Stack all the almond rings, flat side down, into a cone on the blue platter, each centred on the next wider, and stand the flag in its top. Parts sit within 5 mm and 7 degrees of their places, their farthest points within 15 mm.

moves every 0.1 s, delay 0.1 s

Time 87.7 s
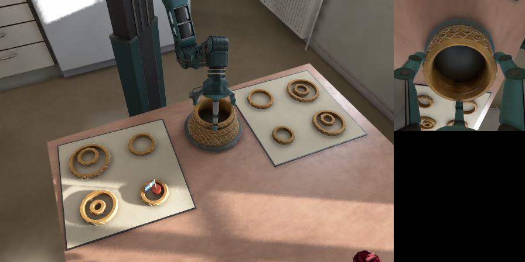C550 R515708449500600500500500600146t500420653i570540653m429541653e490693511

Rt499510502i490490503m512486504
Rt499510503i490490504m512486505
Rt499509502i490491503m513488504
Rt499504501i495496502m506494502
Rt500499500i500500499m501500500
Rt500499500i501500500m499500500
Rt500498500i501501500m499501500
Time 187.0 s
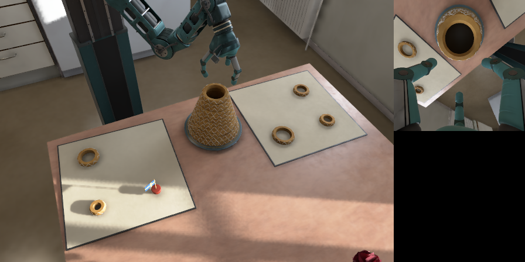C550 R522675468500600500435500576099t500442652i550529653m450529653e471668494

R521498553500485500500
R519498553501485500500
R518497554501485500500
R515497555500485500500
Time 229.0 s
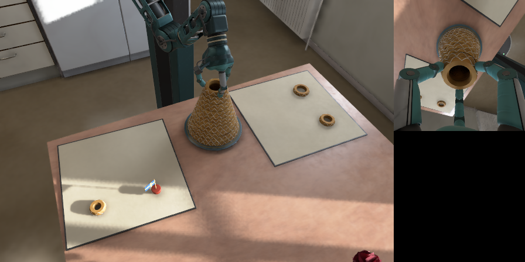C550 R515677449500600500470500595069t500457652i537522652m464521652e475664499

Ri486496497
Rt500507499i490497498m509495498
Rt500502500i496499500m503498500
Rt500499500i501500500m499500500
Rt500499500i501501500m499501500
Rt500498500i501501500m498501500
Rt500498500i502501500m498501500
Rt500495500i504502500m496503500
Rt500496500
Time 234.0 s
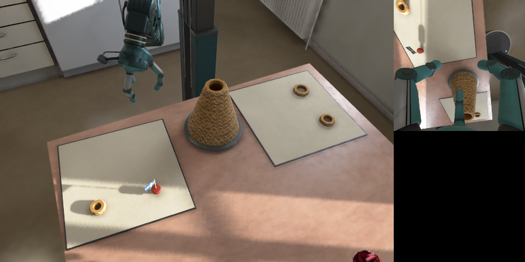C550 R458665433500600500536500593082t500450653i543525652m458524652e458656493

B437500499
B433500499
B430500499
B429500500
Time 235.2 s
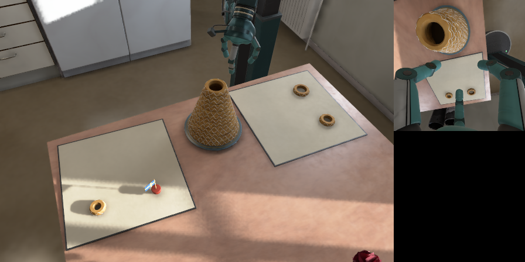C550 R535665468500600500536500593082t500450653i543525652m458524652e535656527

B462500499
B470500499
B479500500
B488500500
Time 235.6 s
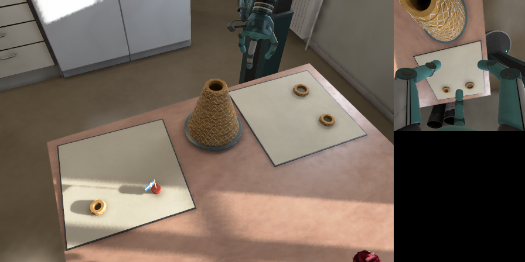C550 R549665474500600500536500593082t500450653i543525652m458524652e550656534

B496500502
B501500508
B505500520
R500500500500499500500 B508501534
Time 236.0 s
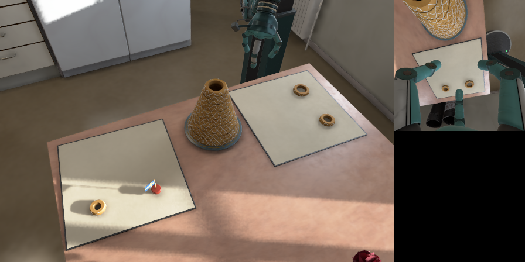C550 R552665474500600500535500594082t500450653i543525652m458524652e553656535

B510501546
R502500500 B512501556
B514501564
B516501571
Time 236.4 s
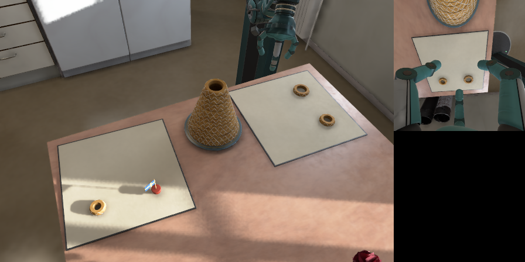C550 R568665471500600500520500598082t500450653i543525652m458524652e560656532

B516501575
R500500500 B517502578
B517502578
B517502575
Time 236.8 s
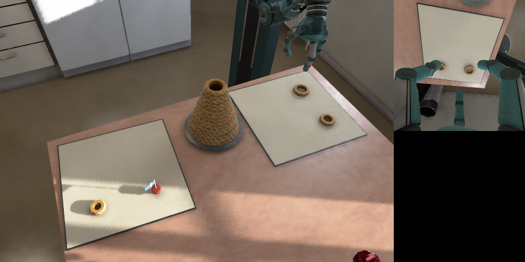C550 R594665472500600500497500600082t500450653i543525652m458524652e572656530

B516501570
B514501563
B512501556
B510501547
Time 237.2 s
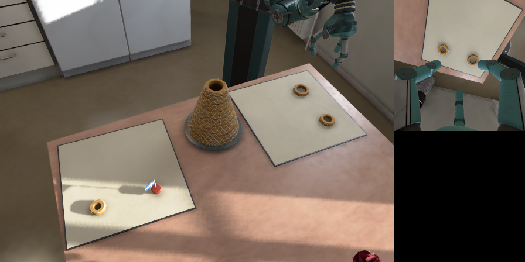C550 R616665477500600500477500597082t500450653i543525652m458524652e583656529

B508501536
R500500500 B505501523
hold
R498500499
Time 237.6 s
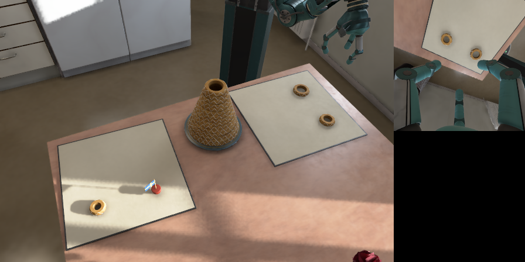C550 R626665481500600500468500595082t500450653i543525652m458524652e589656530

hold
hold
hold
R500500500
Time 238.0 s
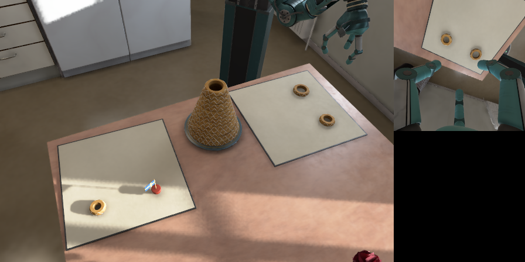C550 R625665481500600500468500595082t500450653i543525652m458524652e589656530

hold
hold
R499502502
R498505504
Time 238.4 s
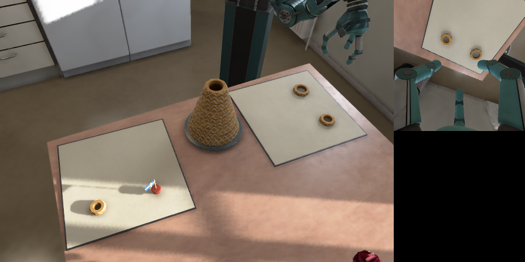C550 R625665481500600500468500595082t500450653i543525652m458524652e589656530

R496515507500499500500
R493525511
R491536516
R490544518500499500500
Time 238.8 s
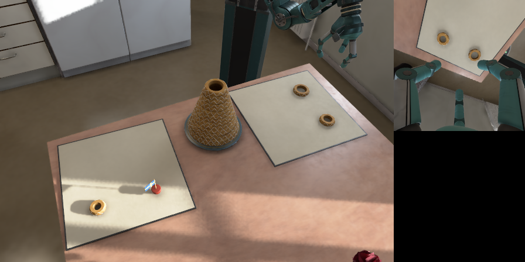C550 R623673484500600500468500595082t500450653i543525652m458524652e586661533

R489548520
R489549520500499500500
R489549520
R489549519500499500500
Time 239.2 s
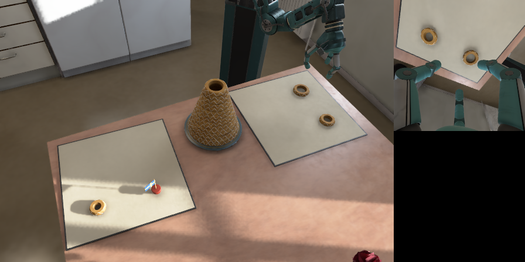C550 R618693493500600499466500594082t500450653i543525652m458524652e577675545

R489548518
R490546517500499500500
R492539515
R494530511500499500500
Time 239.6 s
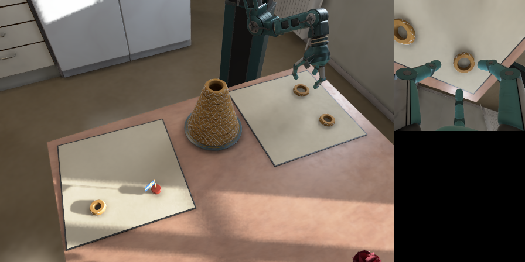C550 R614713500500600500465500594082t500450653i543525652m458524652e566684556

R496518506
R498509503
R500503500
R500501500
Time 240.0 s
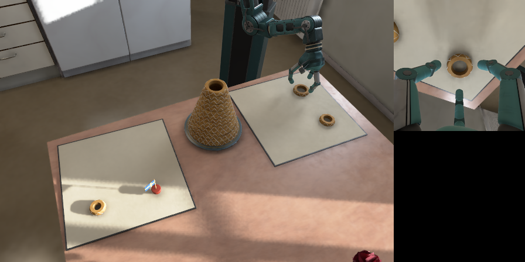C550 R612720503500600499464500593082t500450653i543525652m458524652e561686561

hold
hold
R500505500
R500512501
R500518501
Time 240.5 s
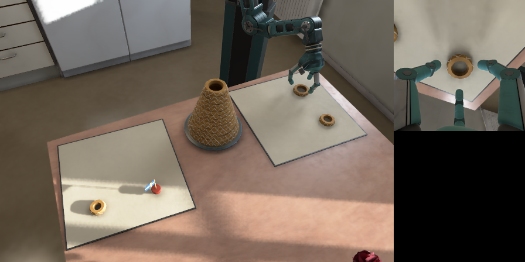C550 R613722503500600500464500593082t500450653i543525652m458524652e561686561

R500521500
R500516500
R500509500
R500504500
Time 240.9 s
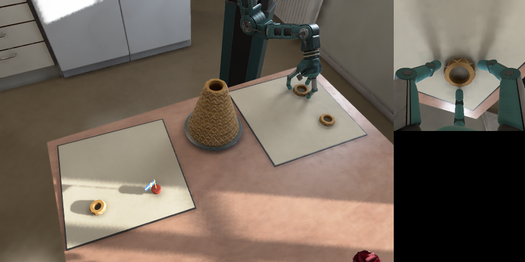C550 R613729503500600500464500593082t500450653i543525652m458524652e560687563

hold
hold
Rt500503500i498499500m502499500
Rt500505500i496498500m504498500
Rt500505500
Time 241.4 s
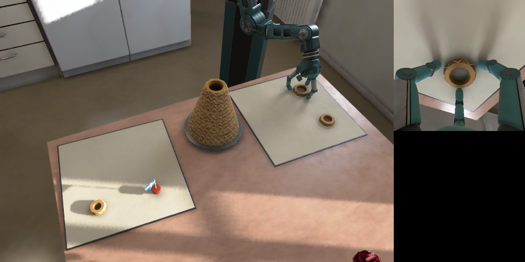C550 R613730503500600500464500593080t500452653i542524652m458524652e559687563

Rt500505500i496497500m504498500
Rt500505500i496497500m504498500
Rt500505500i496497500m504498500
Rt500505500i496497500m504498500
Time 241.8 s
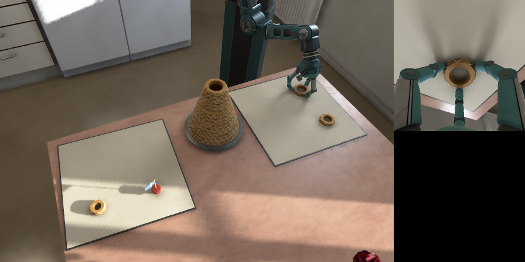C550 R613730503500600500464500593069t500458653i538522653m462522652e559687563

Rt500501500i496497500m504498500
Rt500499500i499500500m501500500
Rt500504499i495497499m505497499
Rt500509498i490494498m509495498
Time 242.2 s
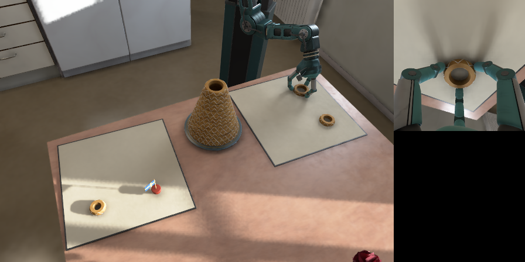C550 R613729503500600500464500593066t500459653i536521653m464521652e559687563

Rt500513497i487492496m513492497
Rt500511497
hold
hold
R500497500
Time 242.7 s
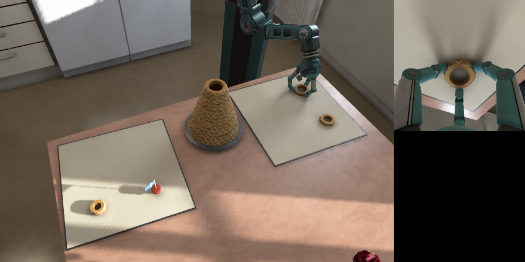C550 R613730503500600500464500593062t500462652i534520652m465520652e559687563

R499493500m512493497
R495485497500501499500
R489477494500503499500
R477473487500507500500
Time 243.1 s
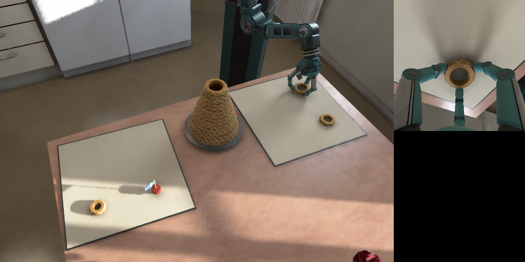C550 R612726503500600500465500594062t500462652i534520652m465520652e559687563

R466472481500511501500
R460473478501513500500
R457474477501514500500
R456475476500514501500
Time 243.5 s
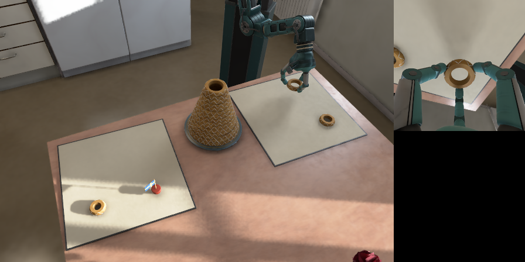C550 R599715495501600500478500598062t500462652i534520652m465520652e558687559

R457475476500515501500
R457474477500514500500
R457474477500514500500
R458473477500514501500
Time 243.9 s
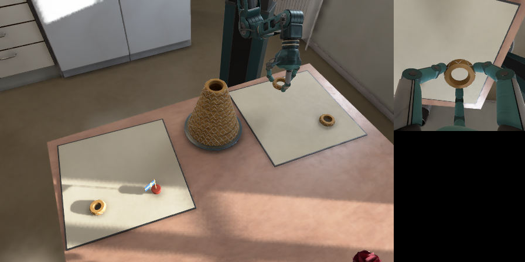C550 R581704485501600500500500600062t500462652i534520652m465520652e556685551

R458472477500513501500
R458471477500512501500
R459471477500512501500
R460470478500512501500
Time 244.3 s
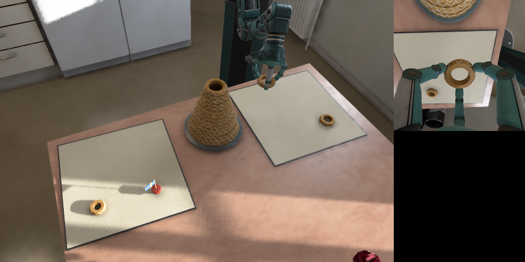C550 R563692475501600500519500598062t500462652i534520652m465520652e553680539

R460469478500512500500
R460468478500511500500
R460468478500510501500
R459470478499510501500
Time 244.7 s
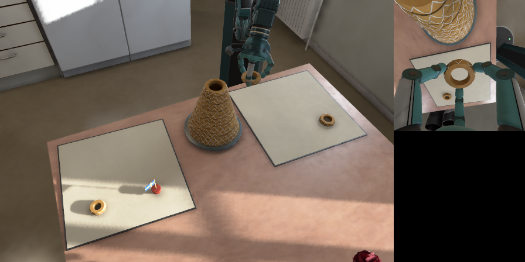C550 R545679466501600500536499593062t500462652i534520652m465520652e547671525

R459472478499510500500
R457477477500510500500
R457483477500510501500
R463493480500508501500
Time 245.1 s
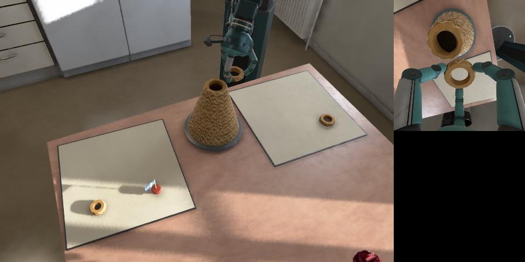C550 R528668456501600500549499587062t500462652i534520652m465520652e538660514

R471500484499506500500
R482502490499504500500
R492502496
R498501499
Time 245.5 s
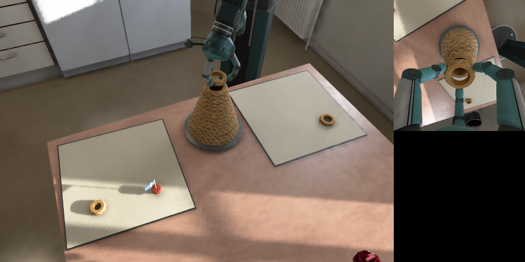C550 R515666449501600500557499582061t500462652i534520652m465520652e531654510

hold
hold
R501503501
R502508502
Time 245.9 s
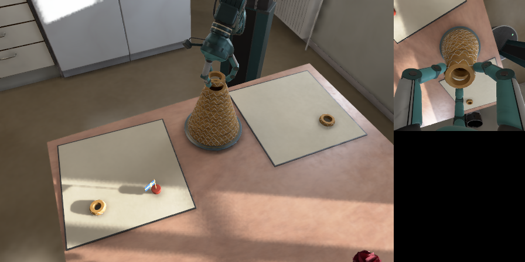C550 R514667448500600500558500582061t500462652i534520652m465520652e531654510

R502512502
R502514501
R501512500
R500508500
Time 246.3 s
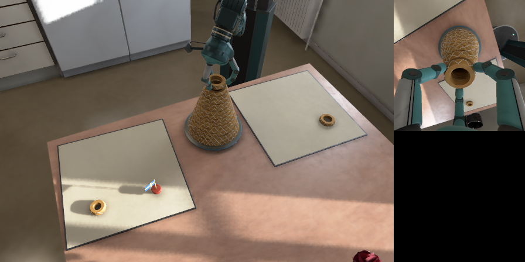C550 R515671449500600500558500582061t500462652i534520652m465520652e532657512

hold
hold
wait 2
Rt500509498m512492496
Rt500505499i494497499m506496498
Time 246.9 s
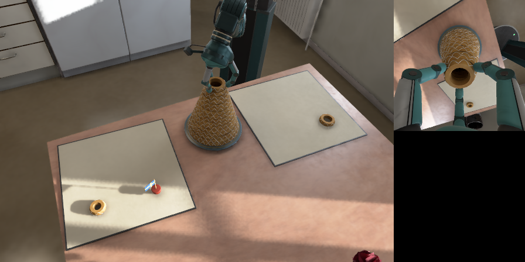C550 R515673449500600500558500582061t500462652i534520652m465520652e532658513

Rt500500499i499500500m500500501
Rt500499500i501500500m499500500
Rt500499500i501501500m499501500
Rt500498500i502501500m498501500
Rt500498500i502501500m498501500
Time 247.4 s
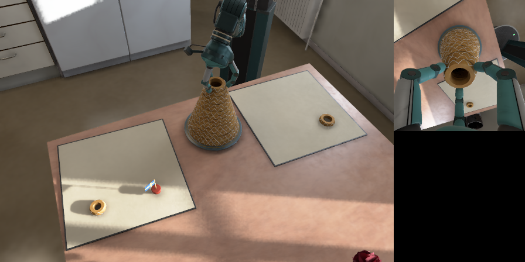C550 R515673449500600500558500582065t500460652i536521652m464521652e532658513

Rt500495500i504502500m497502500
Ri503502500
Ri502501500
hold
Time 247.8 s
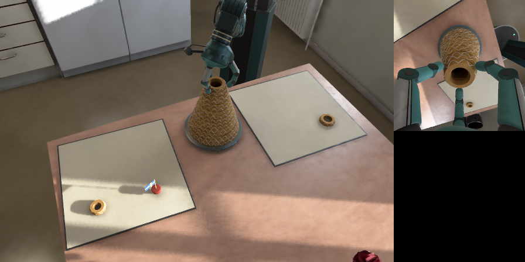C550 R515673449500600500558500582074t500455652i539523652m461523652e532658513

R500499500
R500496500
R502489500
R504479500500499500500
R515478501500496500500
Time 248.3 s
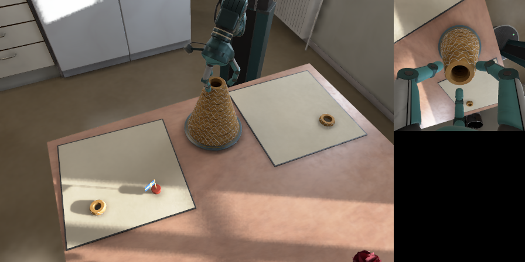C550 R515670449500600500558500582074t500455652i539523652m461523652e532657512

R532486503500491500500
R545501504500488500500
R550515505500487500500
R551524504501487500500
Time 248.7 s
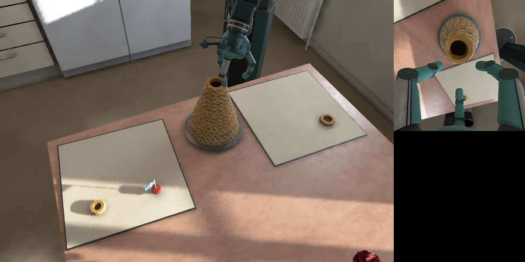C550 R530666450500600499546501589074t500455652i539523652m461523652e538656511

R549528504501487500500
R548530504500487500500
R548530505500487499500
R549529505500487499500
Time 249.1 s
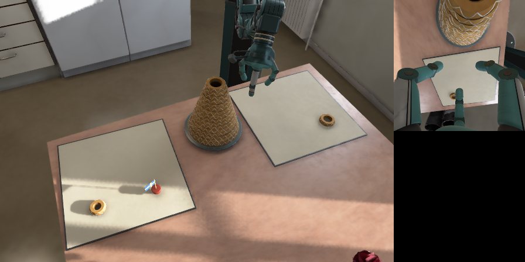C550 R551678452499600500528500596074t500455652i539523652m461523652e548663517

R549528504500487500500
R549528504500486500500
R549528505500486499500
R550527505499487499500
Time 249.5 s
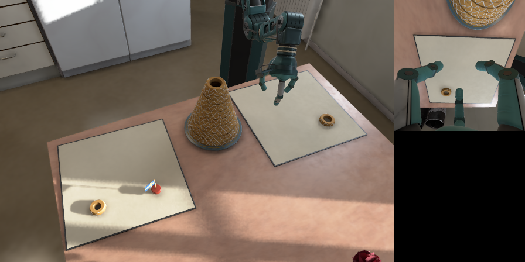C550 R572691454499600501508499600074t500455652i539523652m461523652e557668524

R550526504499487499500
R550526505500487500500
R551526505500487500500
R551525504499488499500
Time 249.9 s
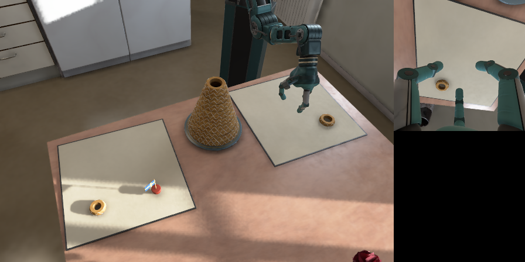C550 R593702457499600501489499599074t500455652i539523652m461523652e564670528

R550525504499488499500
R550524505500488499500
R550523504500488500500
R545521504499490500500
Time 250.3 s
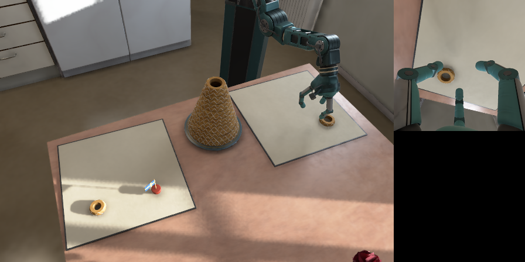C550 R615713459500600501471499596074t500455652i539523652m461523652e573667530

R537518503499492499500
R526512502500494499500
R514506501
R506503500500499499500
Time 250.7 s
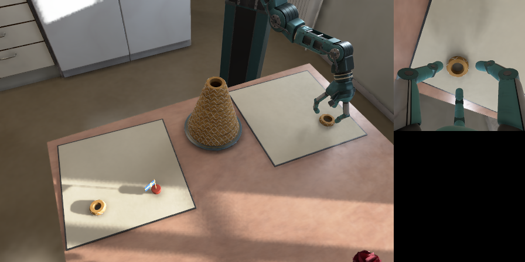C550 R629720460499600501461499592074t500455652i539523652m461523652e581661528

hold
hold
hold
hold
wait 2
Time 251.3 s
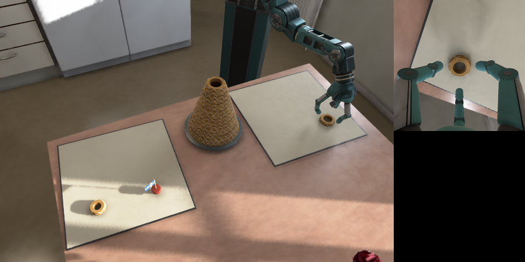C550 R630720460500600500460500592074t500455652i539523652m461523652e582660528

R499499500
hold
R499500500
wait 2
R499505500
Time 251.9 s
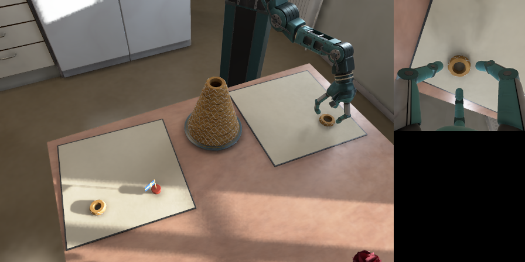C550 R630720460500600500460500592074t500455652i539523652m461523652e582660528

R499511500
R499518501
R500521500
R500517500
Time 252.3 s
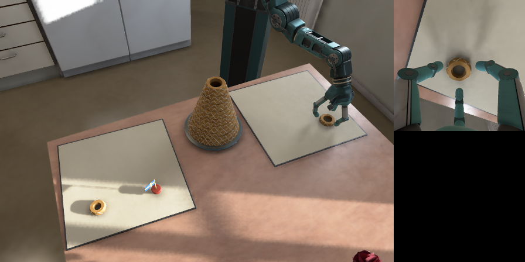C550 R629726460500600501460499592074t500455652i539523652m461523652e582660528

R500509500
R500503500499500500500
hold
hold
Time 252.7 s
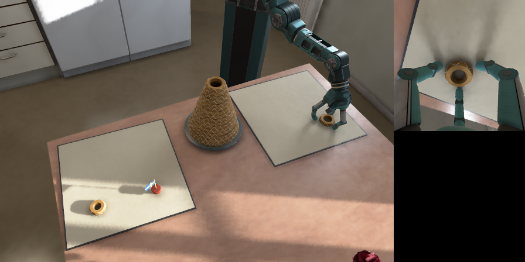C550 R629729460500600500460500592074t500455652i539523652m461523652e582659527

Rt500502500i498499500m502499500
Rt500504500i496498500m504498500
Rt500504500
Rt500504500i496498500m504498500
Rt500504500i496498500m504498500
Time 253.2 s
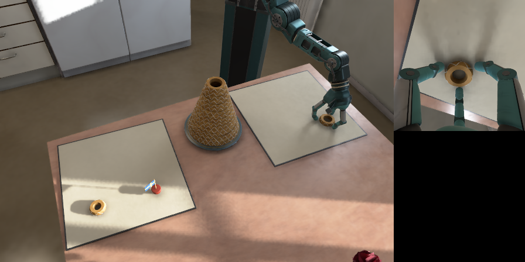C550 R629729460500600500460500592068t500458652i537521652m463521652e582659527

Rt500504500i496498500m504498500
Rt500504500i496498500m504497500
Rt500504500i496498500m504497500
Rt500504500i496498500m504498500
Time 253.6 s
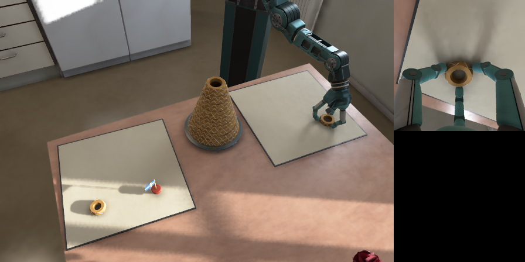C550 R629729460500600500460500592058t500463652i532519652m467519652e582659527

Rt500499500i496498500m500500499
Rt500502500i497498499m504498499
Rt500506498i493496497m509495497
Rt500511497i489494496m513492496
Ri488493496m513492496
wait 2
R500498500t500504499i495497499m505496499
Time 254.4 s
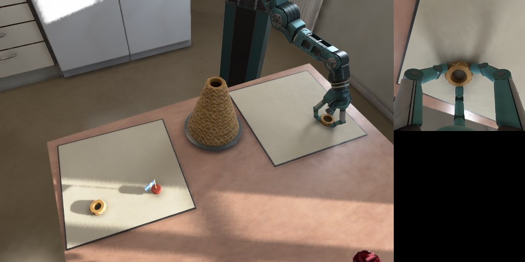C550 R629729460500600500460500592051t500465652i529517652m470517652e582659527

R499494500i496497499
R493485500500501500500
R485477499500503500500t500505499i496497499m505496499
R472472498500506500500t500504500i495497499m505497499
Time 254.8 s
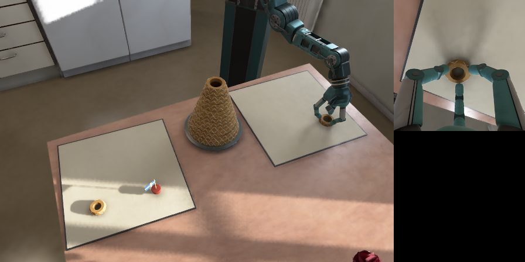C550 R628725460500600500461500592043t500469651i525515651m475515651e581661528

R460471497501509500500t500505499i494497498m506497498
R462477497501509500500t500500502i500500502m501500502
R480489498t500501502i500500502m501500502
Rt500501501i500500502m500500502
